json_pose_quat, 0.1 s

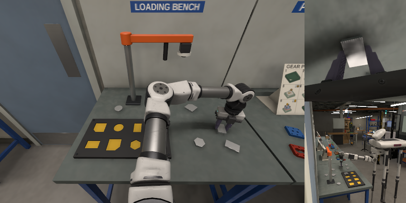R 678 -369 884, 1 2 -100, -22 -98 -2, 39. Base. Head 0 39. Camera 256 0 1400, 78 0 -63, 0 -100 0
{"arm": {"position": [0.678, -0.369, 0.884], "rotation": [0.009, -0.994, 0.111, -0.005], "gripper": 0.039}, "base": [0.000, 0.000, 0.000], "head": [0.001, 0.679]}

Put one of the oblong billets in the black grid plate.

{"arm": {"position": [0.678, -0.356, 0.912], "rotation": [0.009, -0.994, 0.107, -0.005], "gripper": 0.030}, "head": [0.003, 0.677]}
